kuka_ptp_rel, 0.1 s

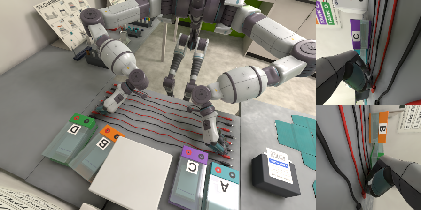R joints 120 42 -100 104 21 -102 45, 824 -307 16, 3 -82 -57, 100 0 6, 5, tips 21 40 153, 24 76 155, 9 54 93. L joints 128 42 -110 105 26 -98 50, 825 320 20, 5 82 -57, -100 2 -7, 5, tips 21 -40 153, 24 -76 155, 8 -54 93. Torso joints 292. Base. Camera 1173 101 632, -60 -17 -78, -33 94 4

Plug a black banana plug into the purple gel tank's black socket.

R: PTP_REL {A1 -0.06, A2 -0.05, A3 -0.01, A4 -0.09, A5 -0.02, A6 0.05, A7 0.02}
R: GRIP(4.8)
L: PTP_REL {A1 -0.11, A2 -0.08, A3 -0.01, A4 -0.06, A5 -0.05, A6 -0.01, A7 0.06}
L: GRIP(5.5)
